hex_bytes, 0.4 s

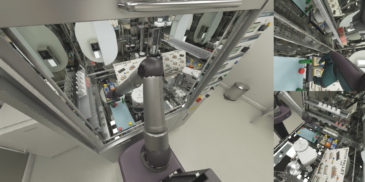R -221 667 547, 9 90 42, -98 0 20, 29, tips 15 16 124, 15 78 125, 6 43 74, -10 41 65, -21 39 59. Base. Camera 784, 0 72 70, 100 0 0

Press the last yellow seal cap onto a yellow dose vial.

AF64727DF7C7938782B138008008008008008008008008008017F4809800800800800800800
